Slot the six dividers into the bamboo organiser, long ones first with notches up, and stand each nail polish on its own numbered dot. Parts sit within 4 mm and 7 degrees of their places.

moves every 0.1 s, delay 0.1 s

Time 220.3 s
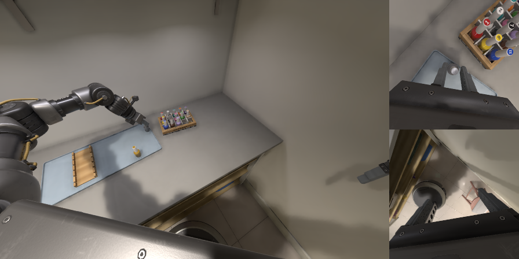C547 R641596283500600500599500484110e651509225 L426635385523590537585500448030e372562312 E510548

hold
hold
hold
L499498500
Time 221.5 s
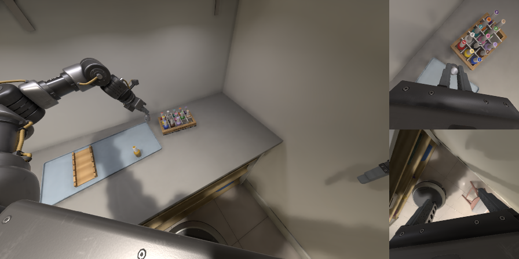C547 R641596283500600500599500484110e651509225 L434612387524590537584500446015e375551316 E510548

L554486510500505500500
L555490510500505500500
L555492510500506500500
L555495509500506500500
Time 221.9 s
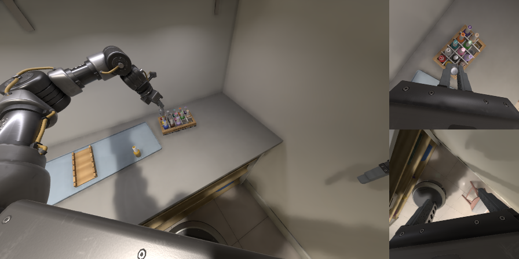C547 R641596283500600500599500484110e651509225 L457606391527590535580500439015e391548326 E510548

L555500509500505500500
L551505509501504500500
L539510507501504500500
L525512505
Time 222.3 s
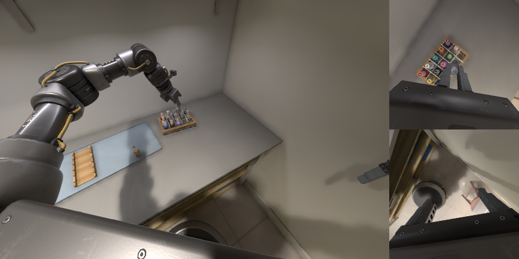C547 R641596283500600500599500484110e651509225 L478607395529590533575500434015e409547334 E510548

L512510503
L505506501
L501503500
L501501499500501500500
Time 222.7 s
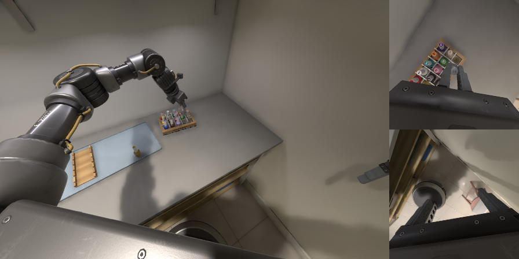C547 R641596283500600500599500484110e651509225 L484611396529590533574500433015e416549336 E510548

hold
L500500500
hold
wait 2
L500507500
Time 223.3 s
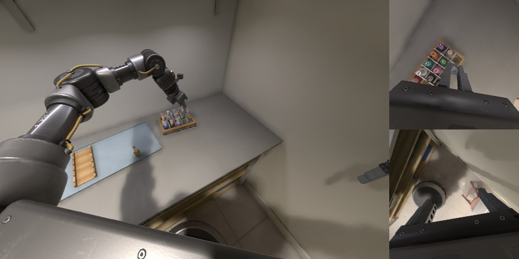C547 R641596283500600500599500484110e651509225 L484611396530590532573500432015e416549336 E510548

L500516500
L500527500
L499533500
L499534500
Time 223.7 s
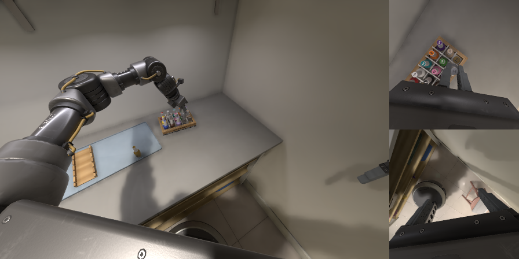C547 R641596283500600500599500484110e651509225 L484619396530590532573500432015e416553336 E510548

L500530500
L500523499
L500519499
L500512500
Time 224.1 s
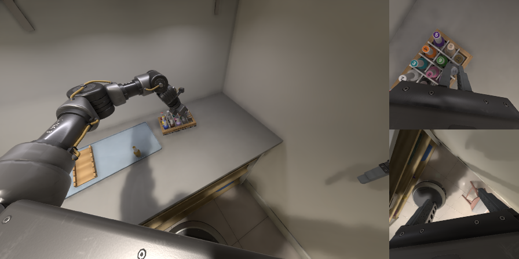C547 R641596283500600500599500484110e651509225 L484631396530590532574500432015e416560335 E510548

L500507500
L499503500
hold
hold
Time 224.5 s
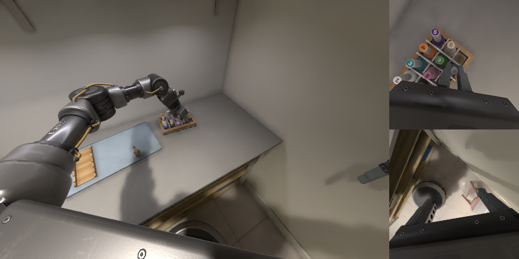C547 R641596283500600500599500484110e651509225 L484633396530590533573500432015e416562335 E510548

hold
L499501500499500500510
L500501500499500500509
hold
hold
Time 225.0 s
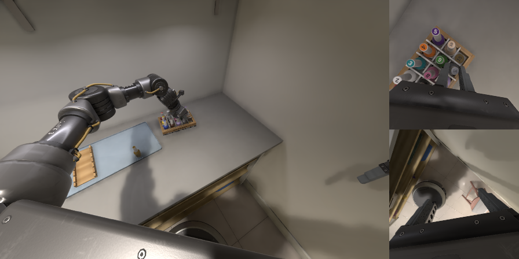C547 R641596283500600500599500484110e651509225 L484634396530590532573500432025e416563335 E510548

L499498499
L499491499
L499482499
L496472496
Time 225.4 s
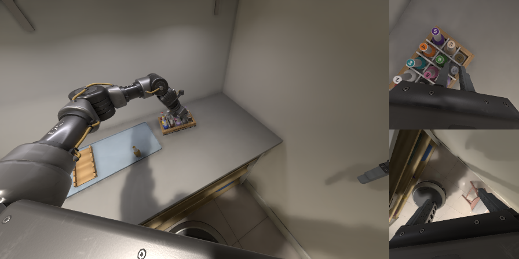C547 R641596283500600500599500484110e651509225 L484632396530590532573500432024e416562335 E510548

L489466490500501500506
L477471478500503500500
L465481468500504500500e454487486
L459494462500505500500e448497480
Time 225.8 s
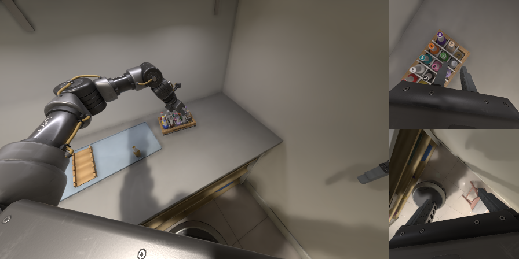C547 R641597283500600500599500484110e651509225 L479620391530590532572500431030e408555334 E510548

L457502461500505500500e450502477
L457508460499506500500
L458509460499506500500
L459509460499506500500
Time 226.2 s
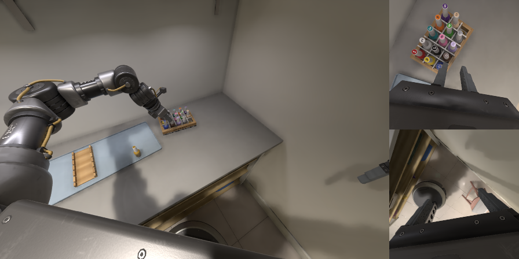C547 R641596283500600500599500484110e651509225 L462619375532590530567501426030e387555324 E510548

L458508460499506500500
L457509459499506500500
L458508460500505500500
L459508460500505500500
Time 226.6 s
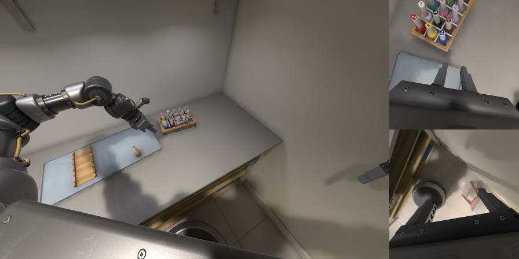C547 R641596283500600500599500484110e651509225 L445623359535590527561500421030e369557309 E510548

L461507463499505500500
L468506470499504500500
L477505479500503500500
L487503488
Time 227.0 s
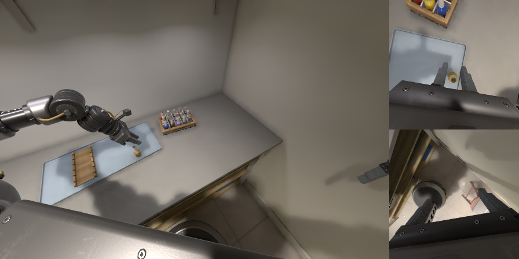C547 R641596283500600500599500484110e651509225 L429626344536590525556500417030e355556291 E510548

L494502494
hold
L499501499
L500501500
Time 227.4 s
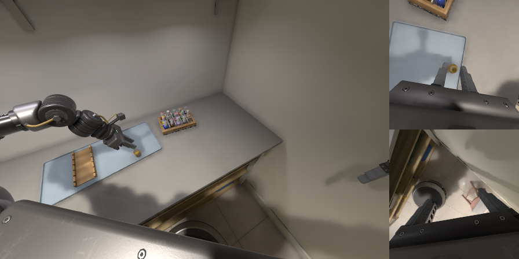C547 R641596283500600500599500484110e651509225 L425627340537590524555501416030e352555286 E510548

L500502500
L500501500
hold
hold
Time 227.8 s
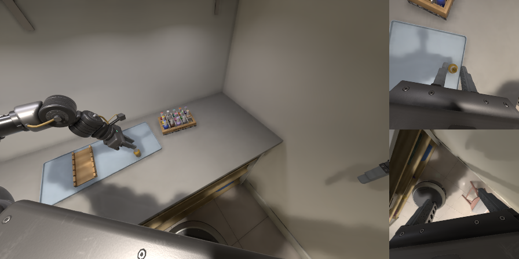C547 R641596283500600500599500484110e651509225 L425627340537590524554500416030e352555286 E510548

L500505499
L500511498
L501516499
L501518499
L500513500
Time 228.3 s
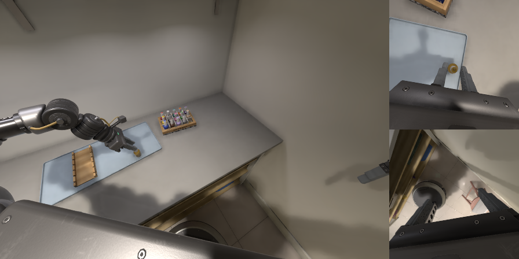C547 R641596283500600500599500484110e651509225 L425631340537590524554500416030e352557286 E510548

L499508500
hold
hold
hold
